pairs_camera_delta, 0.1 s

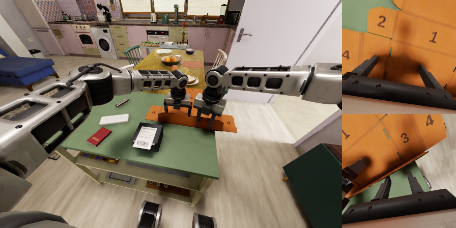R 149 34 511, -1 74 67, 86 34 -37, 45. L 36 -6 619, 2 64 77, 99 12 -13, 110. Base. Camera 432, 0 -73 -68

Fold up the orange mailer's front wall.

R: position x=+6 y=-4 z=+29 rotation rx=+0.1 ry=+0.4 rz=+0.0 grip=+1 | L: position x=-1 y=+21 z=+10 rotation rx=-1.5 ry=+0.9 rz=+1.3 grip=+1
